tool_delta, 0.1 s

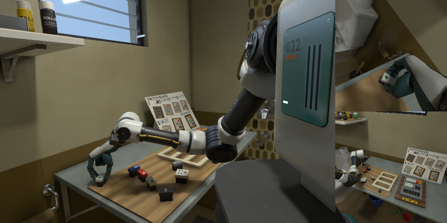R -255 352 664, -5 100 0, -99 -5 9, 20, tips 15 30 124, 24 65 125, 7 65 125, -10 40 65, -21 39 59. Base. Camera 393, -1 18 98, 100 4 0

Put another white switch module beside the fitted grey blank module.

R500500500500500500483t502520493i499491497m499491496r500500498l501500497 B500500500
